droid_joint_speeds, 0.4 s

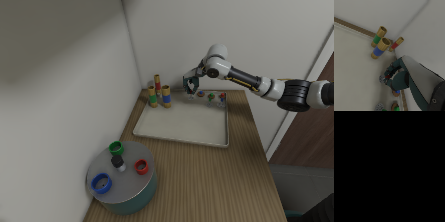R joints 39 42 78 23 -79 24, 565 -568 842, 0 1 -100, 83 -56 -1, 4, tips 15 37 124, 24 55 125, 6 57 125, -10 42 57, -22 42 51. Torso joints 240. Base. Camera 583 106 1325, 12 -74 -67, -99 -8 -9

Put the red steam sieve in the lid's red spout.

[0.17, -0.36, 0.19, -0.34, -0.31, 0.00, 1.00, 0.000, 0.000, 0.000, 0.000, 0.000, 0.000, 0.000, 0.000, 0.000, 0.000, 0.000, 0.000, 0.000, 0.000, 0.000, 0.000, 0.000, 0.000, 0.000]
